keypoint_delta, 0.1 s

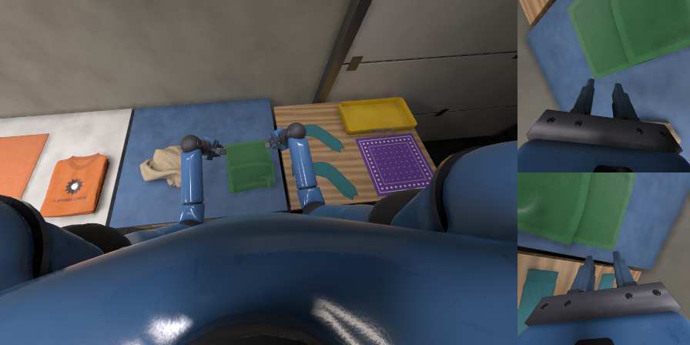R 74 749 476, -31 89 35, -56 -46 69, 34. L -200 750 433, 23 89 41, -39 46 -80, 35. Base. Head -6 67. Camera 1735, 0 92 39, 100 0 0

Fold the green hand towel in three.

R503501518484497489497498499 L494501516519498493504500499 B500500500
